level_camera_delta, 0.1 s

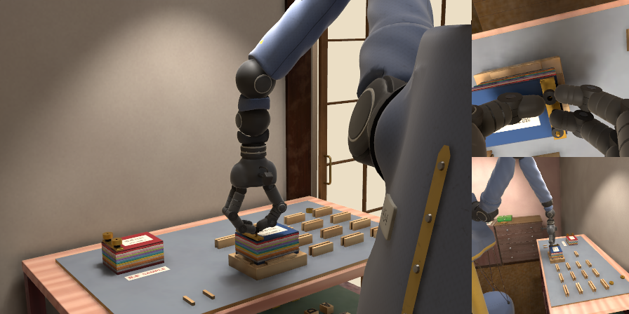R 34 434 1286, 0 100 0, -94 0 -33, 6, tips 0 -17 159, 15 14 160, -15 10 159. Base. Camera 552, 0 20 98, 100 2 0

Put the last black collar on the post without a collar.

R501505500500500500497t500502499i500497499m500500500 B500500500
